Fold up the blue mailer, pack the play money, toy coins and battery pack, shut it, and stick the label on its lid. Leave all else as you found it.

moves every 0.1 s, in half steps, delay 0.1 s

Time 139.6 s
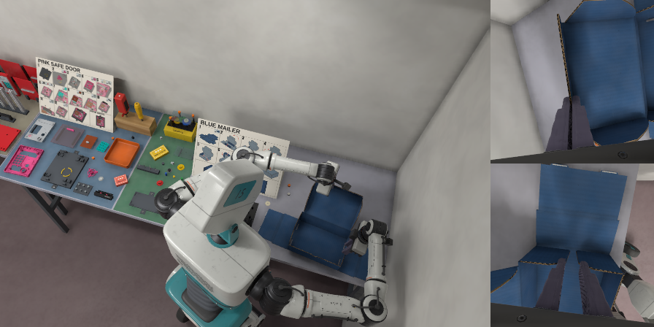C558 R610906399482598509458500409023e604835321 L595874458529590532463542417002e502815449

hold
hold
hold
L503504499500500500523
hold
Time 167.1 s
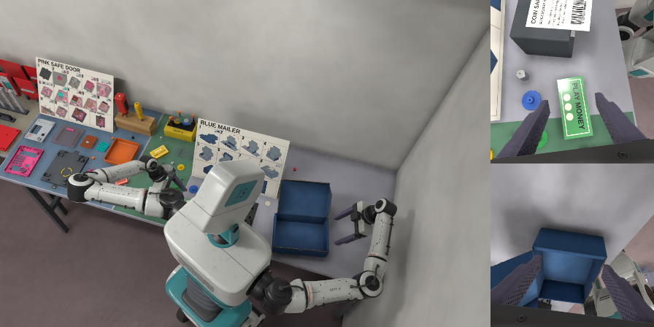C558 R598890413450587504492500400100e604834341 L432907457540591491478500402076e361809415

hold
hold
L500522500
L503550504
L502556505
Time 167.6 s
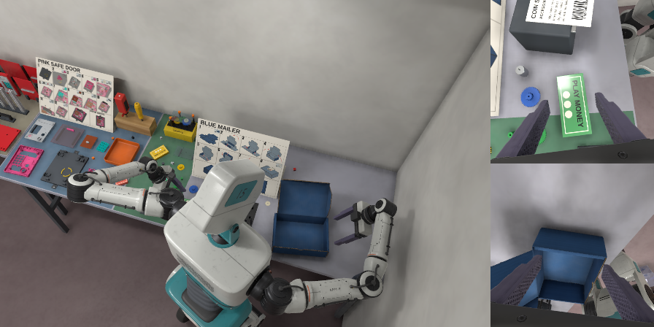C558 R598890413450587504492500400100e604834341 L433909457540591491479500402076e361810416

L501544503
L500526500e499510511
hold
hold
L500500500500500500460
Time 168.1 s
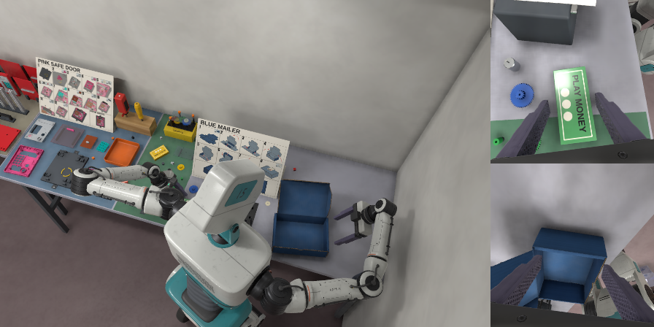C558 R598890413450587504492500400100e604834341 L433919457540591491478500402076e362813423

L500500500500500500460
L500500500500500500460
hold
hold
L500502500500500500460
L500502500500500500490
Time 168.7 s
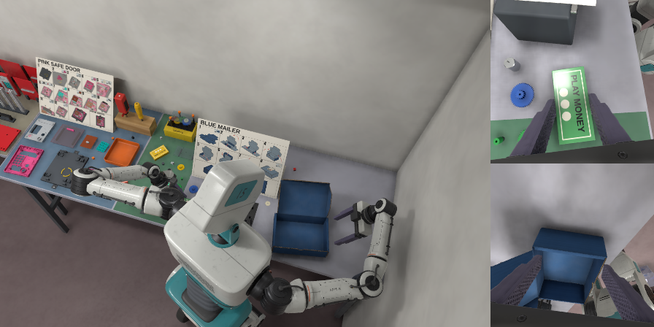C558 R598890413450587504492500400100e604834341 L433919457540591491478500402055e362813423

L500500500500500500490
L500500500500500500490
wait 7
L498500499
hold
hold
L502462501
L507426504498502499500
L522410510489502499500
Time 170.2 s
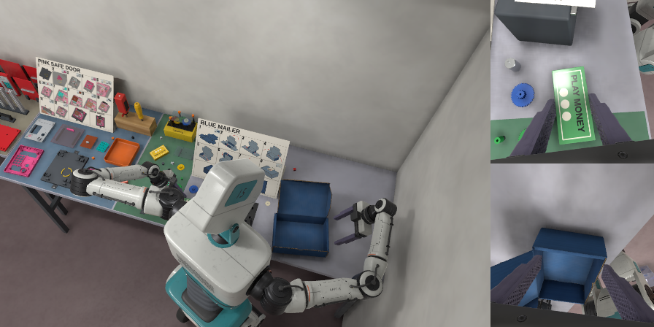C558 R598890413450587504492500400100e604834341 L433916458540591491479500402055e361811421

L543408517481504497500e504512530
L571420516476506498500e511524572
L594436508477506501500
L609456491481504506500
L614476478486502508500
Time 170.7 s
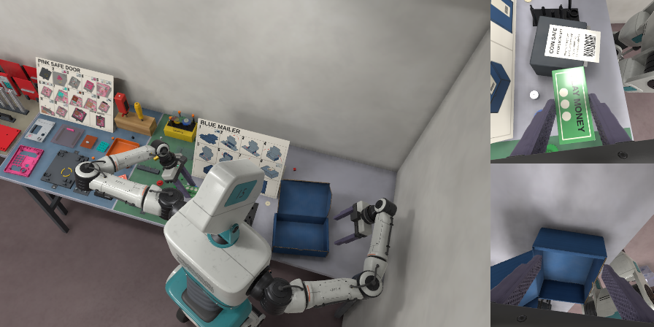C558 R598890413450587504492500400100e604834341 L447894460539589475475484405055e364814433

L616488467490502510500
L614494462491502509500
L613496457493500508500
L610496453498498508500
L608496447502496505500e611526581
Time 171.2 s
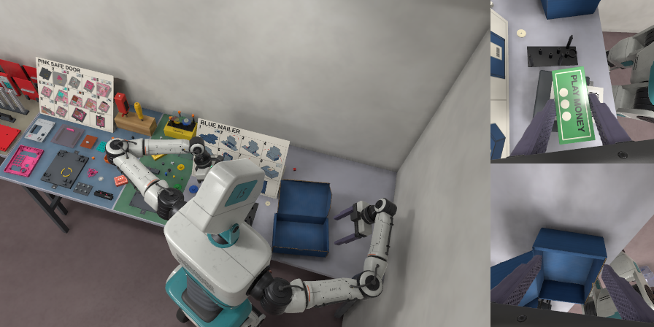C558 R598890413451587504492500400100e604834341 L482890449528589465476471407055e391825470

L607498442503494504500e619516570
L602498437504494502500
L600498434506494501500
L600498434507492499500
L602500435508492498500
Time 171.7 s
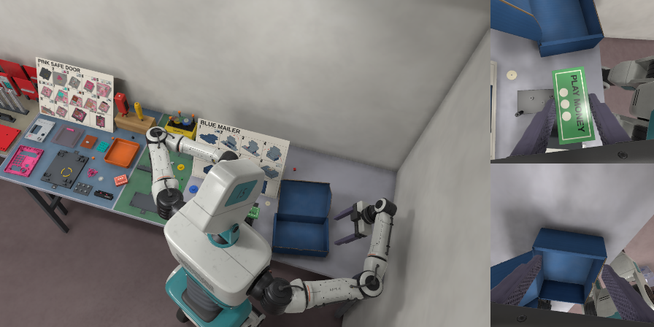C558 R598890413451587504492500400100e604834341 L507889434526592469481474405055e420829482

L605504441509492496500e643504501
L608506447512492495500e638498489
L610506457513494493500e630498475
L612510466513494493500e619500465
L618514476512494491500e608500456
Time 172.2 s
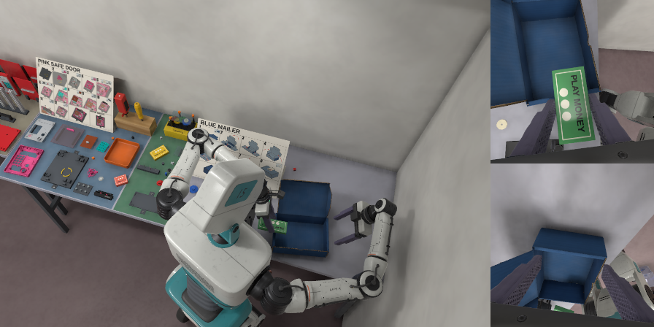C558 R598891413451587504492500400100e604834341 L536890418529593480486484402055e460830481

L619516483514494487500
L618520489516494488500
L609530491515494490500
L579552497510496490500
L543574501507498492500
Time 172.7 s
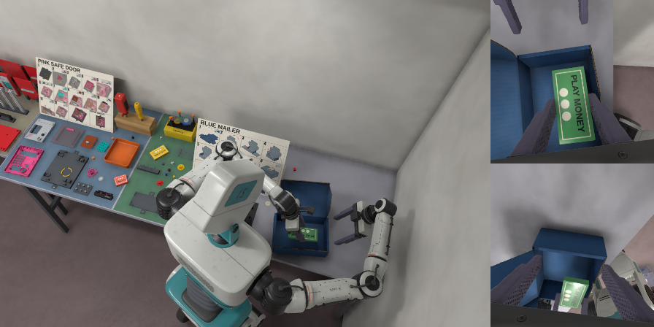C558 R598890413451587504492500400100e604834341 L568896411537593494491497400055e487831466

L518584505
L504582505
L499564506
L498542504
L500520504
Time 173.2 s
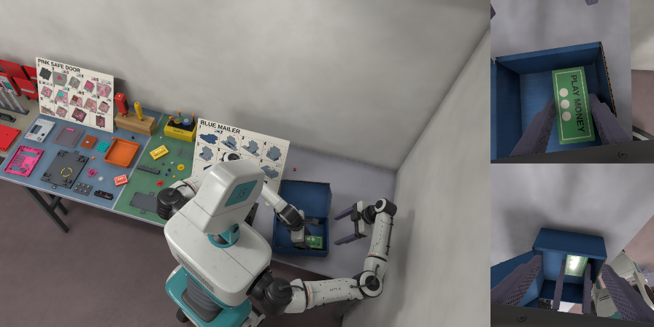C558 R598890413450587504492500400100e604834341 L573915411541591496491500400055e489842461

L499506502
hold
hold
L499500502500500500510
hold
L500500500
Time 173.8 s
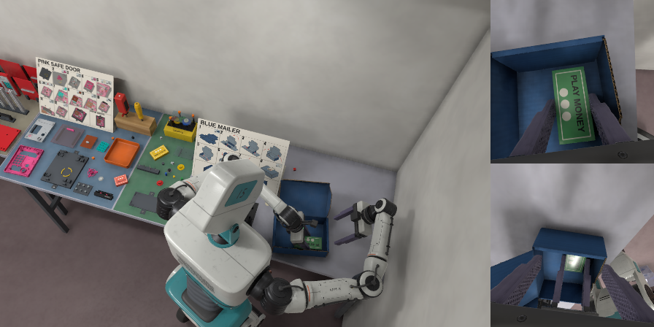C558 R598890413450587504492500400100e604834341 L573918411541591497492500400055e489843461

hold
L500494500
L500480500
L500456500
L500430500
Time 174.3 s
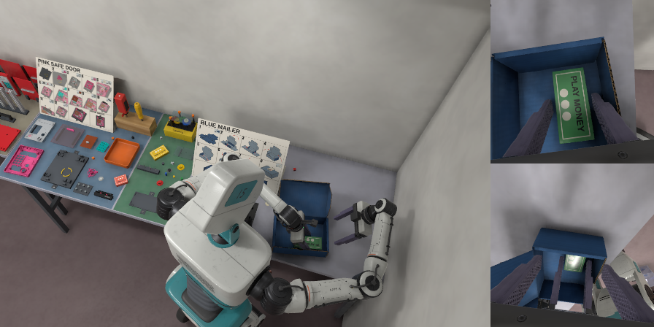C558 R598890413450587504492500400100e604834341 L573916411541591496491500400065e489842461

L496416500
L487416502498498504500e500450512
L459436505495490509507e487458520
L417462507492480514500
L387482511489472519500
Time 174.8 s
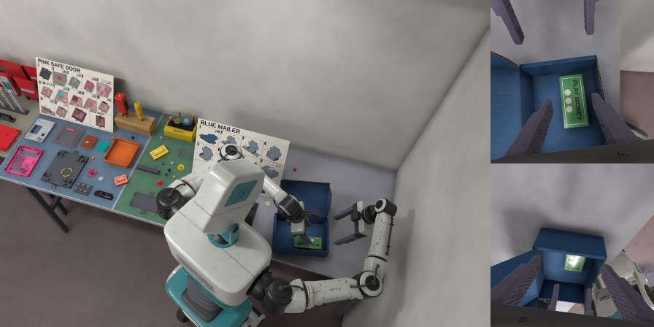C558 R598890413450587504492500400100e604834341 L569896412538592496495498400065e488831465

L377492517489470521500
L377496524491472520500
L379500534493476521500
L382500545494482519500
L386500554494486519500
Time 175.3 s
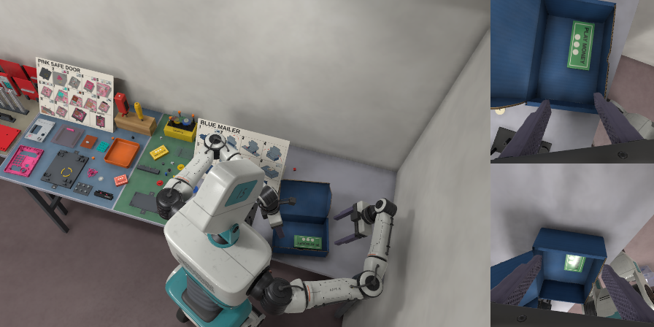C558 R598890413450587504492500400100e604834341 L537893418523597496521491403072e471829476

L391500566495490518500e391490532
L396502573494494515500e380488523
L399502577495496513500e374490513
L401502578498496512500e375488503
L402504579498496512500
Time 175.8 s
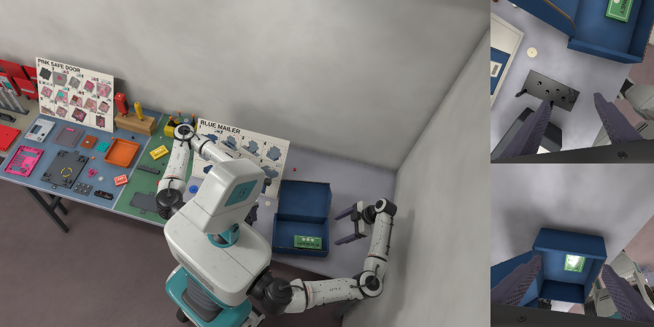C558 R598891413450587504492500400100e604834341 L505892439510599493531490405072e433826484

L401504581499496511500
L400506580500496509500
L401506578501496507500
L402506576502496505500
L402506576503496504500
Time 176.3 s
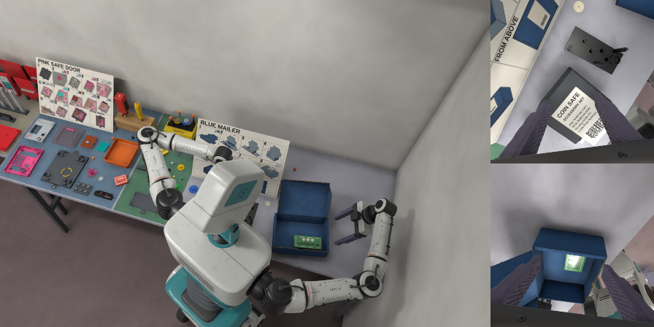C558 R598890413450587504492500400100e604834341 L481893459503600492534491407072e405825478

L402508576504496502500
L403510577504496502500
L403510577503496504500
L403512577503496504500
L403514577504496502500
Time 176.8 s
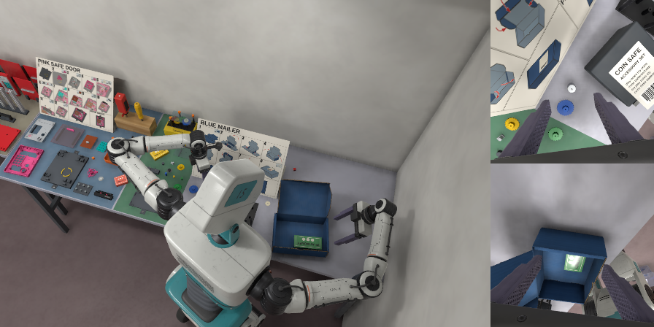C558 R598890413450587504492500400100e604834341 L452896482502600494539494408072e379821459

L403516577504496502500
L403516577504494502500
L403516577502494501500e484500480
L404518575504492502500e490502490
L406518576504488502500e496502498
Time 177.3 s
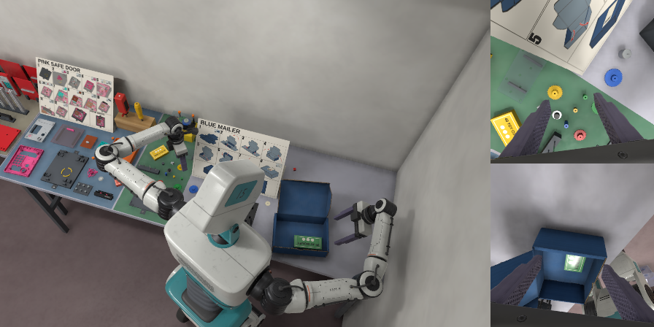C558 R598891413450587504492500400100e604834341 L428900501502600495543495410072e374820453

L410518574504486502500e504502505
L417518569505484503500
L424516564505482503500
L432512558505482503500
L452510542505486503500
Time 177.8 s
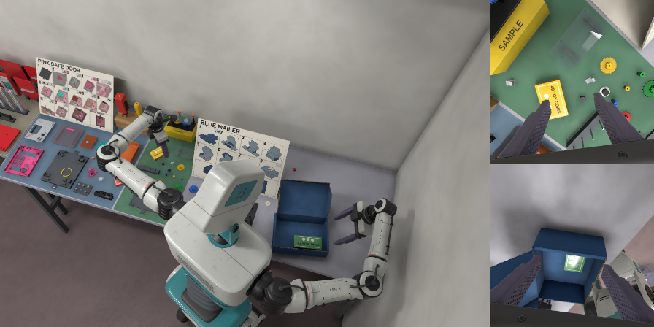C558 R598890413450587504492500400100e604834341 L404905521501600498555497416072e376821454

L478506520
hold
hold
hold
hold
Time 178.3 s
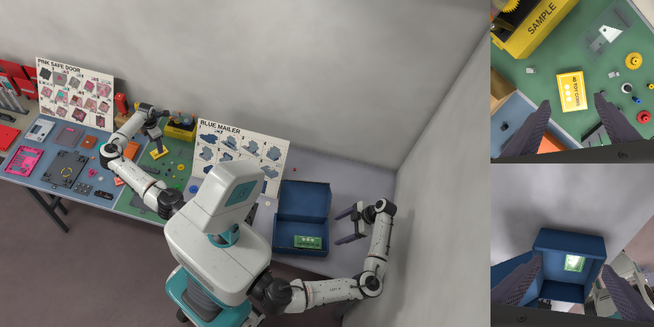C558 R598890413450587504492500400100e604834341 L397906527500600500560500420072e377821456

L504536502
L504570502
L501568503
L499546502
L500524500
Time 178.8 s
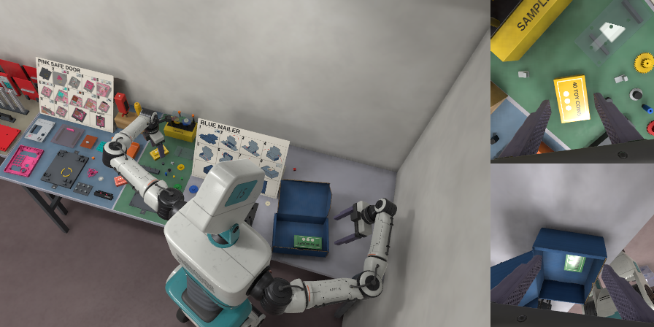C558 R598890413450587504492500400100e604834341 L398917527500600500560500420072e380822459

hold
hold
L500498500500502500460
L500500500500502500460
L500500500500500500460
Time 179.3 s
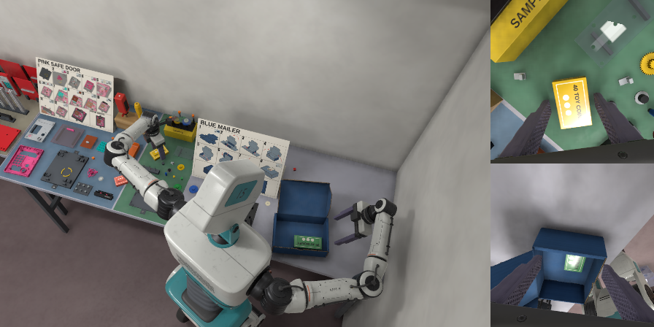C558 R598890413450587504492500400100e604834341 L398920527500600500559500420072e380823460

hold
L500500500
L500500500500500500460
L500500500500500500490
L500500500500500500490
L500500500500500500490
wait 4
L506464497
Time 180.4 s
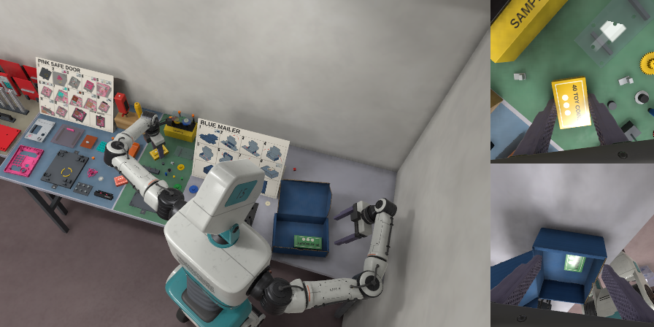C558 R598890413450587504492500400100e604834341 L398920527500600500559500420051e380823460

L516430488
L538424468499500502500
L562438445496502503500
L579452431495506502500
L587462424494510499500e487500486
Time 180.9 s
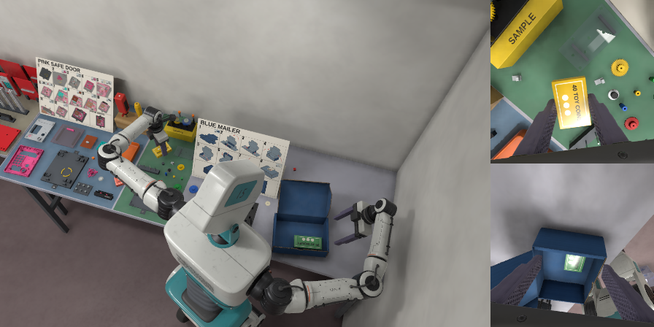C558 R598890413450587504492500400100e604834341 L406905520499600500559501419051e375820454

L591468420494522499500e494504494
L592470418495536502500e501504503
L589472416495552502500
L589474416493562501500
L592480416492564498500
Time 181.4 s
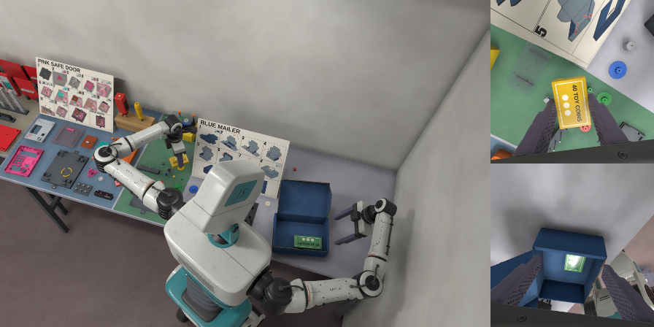C558 R598890413450587504492500400100e603834341 L430896498497600498534499406051e374820453

L595486417494560499500
L599492419496554500500
L599496422496548498500
L600498425495542497500
L600500425496538498500e588512568
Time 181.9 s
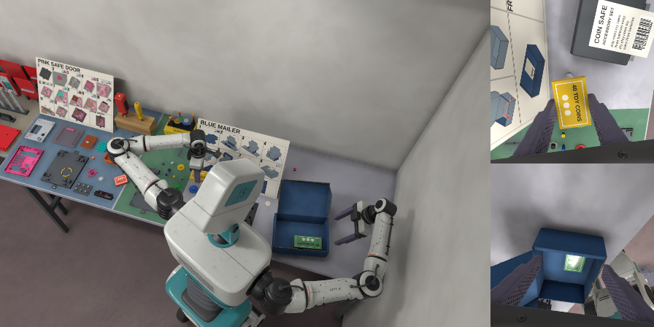C558 R598890413450587504492500400100e604834341 L458892474495600496477495403051e390823468

L602504426497536496500e602508564
L601504428497538496500e607508558
L599504427497540496500
L599502427497544496500
L600502425496548495500
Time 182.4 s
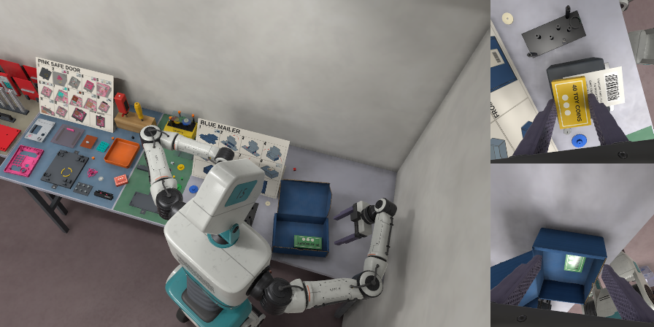C558 R598890413451587504492500400100e604834341 L483893455495600496447494416051e415825481

L600502425497552494500
L600504425497554494500e633506498
L598504424497556494500e631502485
L599502427497560494500
L604502431497560494500
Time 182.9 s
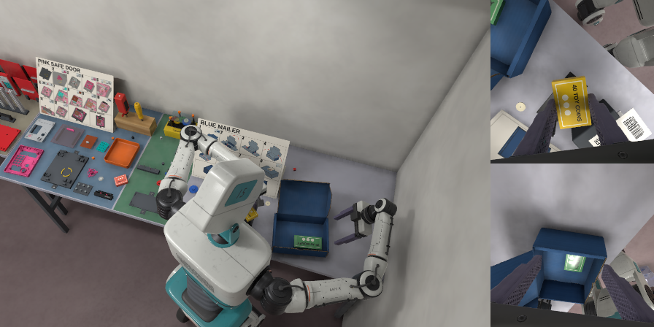C558 R598891413451587504492500400100e604834341 L513894432496600496410495457051e460828481

L613502443498558492500
L621504459499554493500
L624510495504542493500
L617520527507528495500
L577548530505514496500
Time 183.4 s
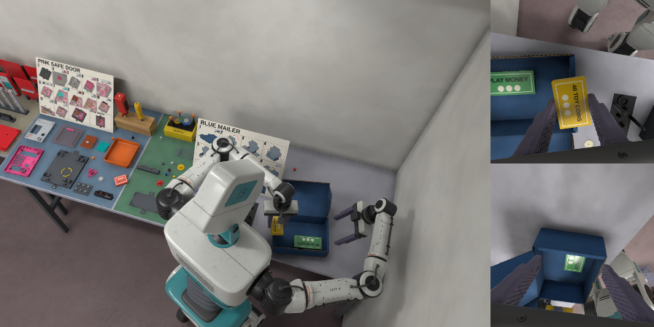C558 R598890413451587504492500400100e604834341 L541895421498600497400498501051e483829469

L532574517505506496500
L508586511
L501584507
L498566504
L499542502
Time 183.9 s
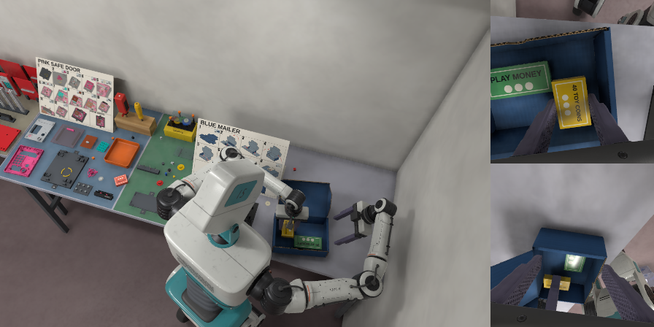C558 R598890413450587504492500400100e604834341 L551916425499600500400499509051e488838463

L499518502
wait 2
L500500500
L500500500500500500510
L500500500500500500509
hold
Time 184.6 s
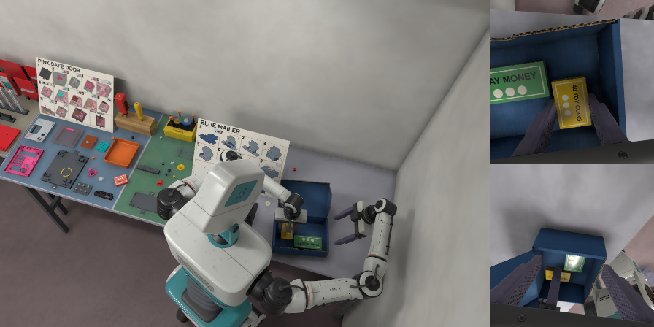C558 R598890413450587504492500400100e604834341 L551919425500600500400500508051e488840463

hold
L500498500
L500488500
L500470500
L500442500
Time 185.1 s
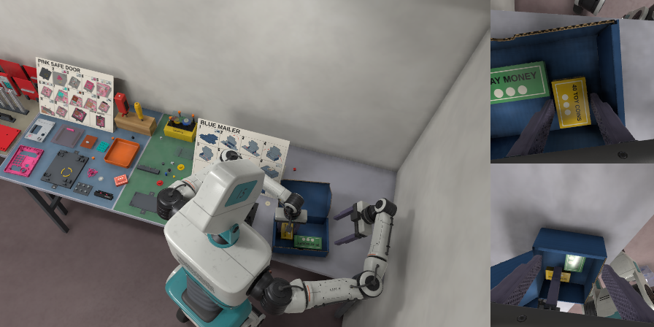C558 R598890413450587504492500400100e604834341 L551917425500600500400500508060e488838464

L500418500
L500408500
L491414500499500502506
L448440499
L403466502500498500500
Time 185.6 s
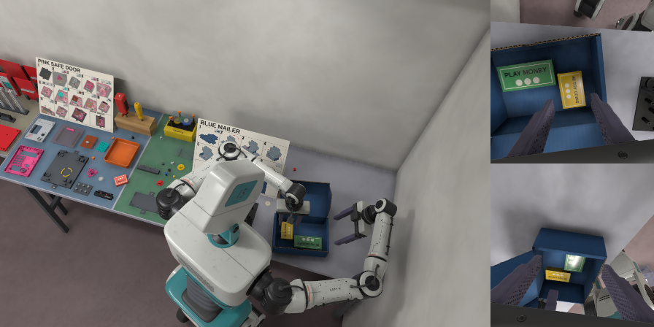C558 R598891413450587504492500400100e604834341 L549896425500600500400500508060e485827468

L381484513500494500500
L378494522497492501500
L381500535496486503500
L384500546494480503500
L390500556491474504500
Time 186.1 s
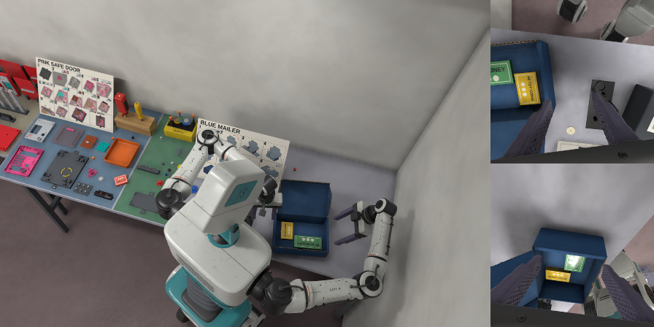C558 R598890413450587504492500400100e604834341 L521892430501600499400501502066e463827480

L395502563490470506500
L396504569490468506500
L397504571493466505500
L396506569494464506500
L397506567497464505500
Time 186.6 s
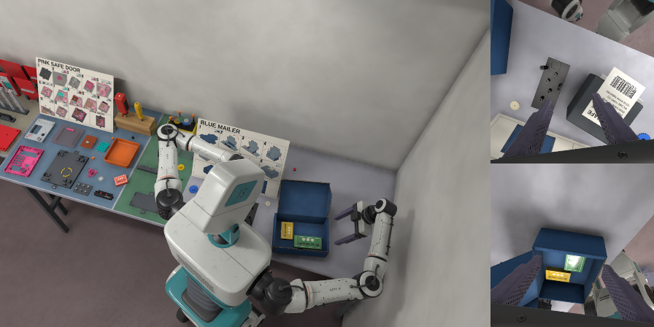C558 R598890413450587504492500400100e604834341 L492892448500600491404498474066e423827483

L396508566500466504500
L393508562502466505500
L392508560504464505500
L391510557507464504500
L390512552508464502500
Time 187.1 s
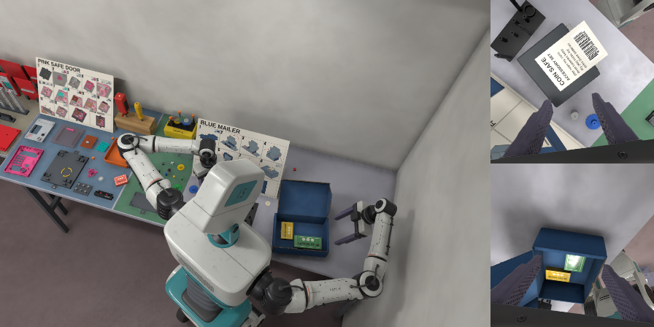C558 R598890413450587504492500400100e604834341 L463894466500600491418495443066e388823467

L387512545511464501500
L384512537511464501500e429478397
L383512530512462500500e442484393
L384512525514462499500e453484390
L379514521514462499500e463480389
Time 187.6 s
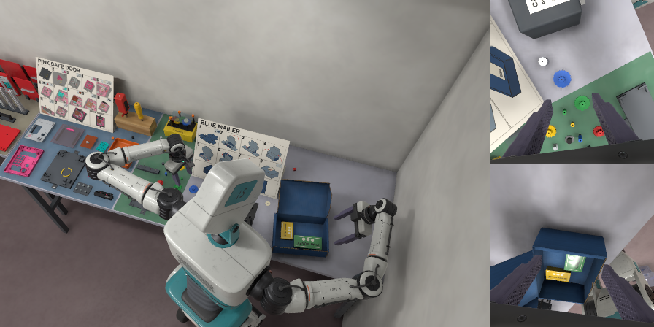C558 R598890413450587504492500400100e604834341 L432897478502600500443501418066e367817440

L379514516513462498500e473486392
L380514512511460497500e483494402
L380514512508458498500
L380514512504456497500
L381514510497454496500e499502468
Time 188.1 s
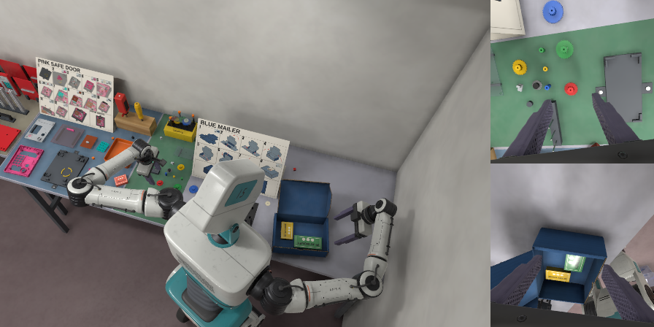C558 R598890413450587504492500400100e603834341 L396902483503599512482513402066e360814410

L383512509495452497500e500508484
L391512509491452500500e500504504
L399510506488454500500e500504521
L408508507486458501500e501504532
L420508504487462502500
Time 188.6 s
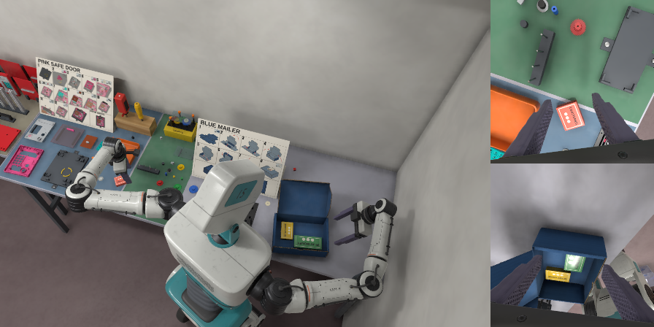C558 R598890413450587504492500400100e604834341 L368905486502600506522506403066e360815410

L453506502492476502500
L486502501
hold
hold
L503536504500504500500
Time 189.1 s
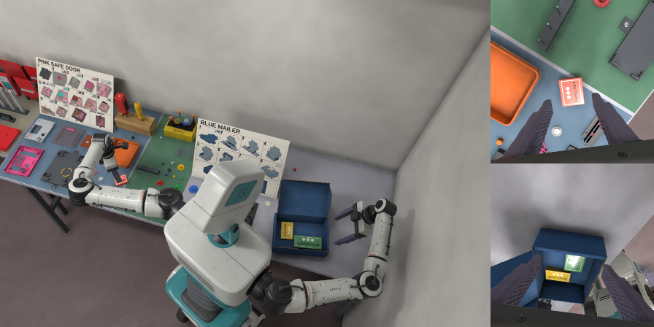C558 R598890413450587504492500400100e604834341 L357906486500600500540500408066e360816415

L504570505500506500500
L504568505e501522519
L502546501e500520512
L502522501
L500506500
